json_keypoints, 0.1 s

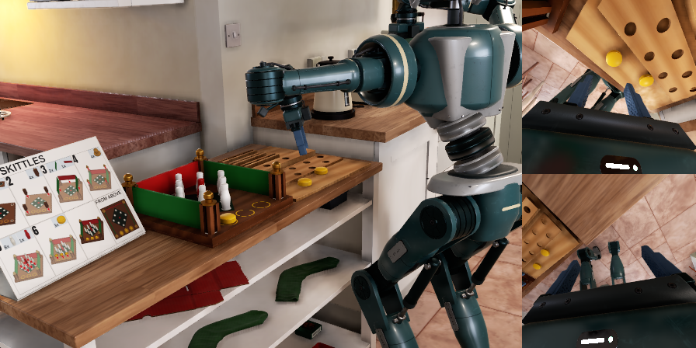R 389 -150 1048, 0 0 -100, 0 -100 0, 110. L 271 316 854, -14 -19 -97, 82 -57 -1, 57. Base. Camera -1144 1167 1295, 85 -43 -30, -46 -89 -4
{"right": {"points": [389.0, -150.1, 1168.5, 389.1, -85.1, 1048.5, 389.0, -215.1, 1048.5]}, "left": {"points": [288.4, 339.1, 970.4, 302.9, 293.8, 853.7, 239.6, 337.8, 854.2]}, "base": [0.0, 0.0, 0.000]}

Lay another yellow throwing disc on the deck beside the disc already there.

{"right": {"points": [389.0, -149.9, 1168.5, 389.0, -84.9, 1048.5, 388.9, -214.9, 1048.5]}, "left": {"points": [293.3, 334.9, 937.3, 305.8, 287.5, 821.2, 244.0, 333.7, 821.3]}}
